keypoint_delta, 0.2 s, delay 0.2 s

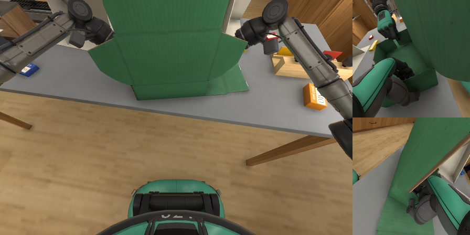R 116 355 351, -10 99 -9, -99 -9 13, 0, tips 17 42 106, 19 56 108, 7 45 63, -10 43 55, -22 42 50. L -127 360 336, 8 96 -25, -99 6 -9, 37, tips 15 -21 124, 21 -69 125, 4 -77 125, -12 -79 122, -28 -72 109. Base. Head 0 47. Camera 395, 0 89 46, 100 0 0

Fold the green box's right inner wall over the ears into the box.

R499508502502499496502499496t506519488i505479483m500499501r500501501l501499501 L494506501510499501489500499t500494499i500506500m500504500r500501500l500504500 E501500
